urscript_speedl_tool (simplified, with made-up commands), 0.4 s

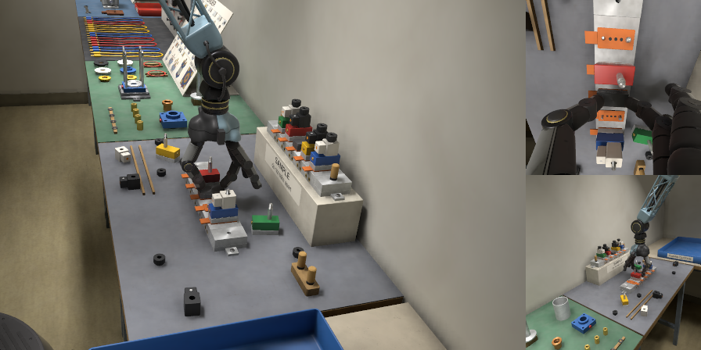R -66 609 1091, 1 100 -1, 94 -1 33, 34, tips 0 -28 176, 30 95 176, 0 29 179, -30 101 174. Camera 681, 4 47 88, 100 -9 0

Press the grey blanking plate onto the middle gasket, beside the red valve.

speedl(in_tool([0.004, -0.002, 0.019, 0.02, 0.03, 0.02]), a=5)
rq_move(223)
set_thumb([0.000, 0.000, 0.000])
set_index([0.000, 0.000, 0.000])
set_middle([0.000, 0.000, 0.000])
set_ring([0.000, 0.000, 0.000])
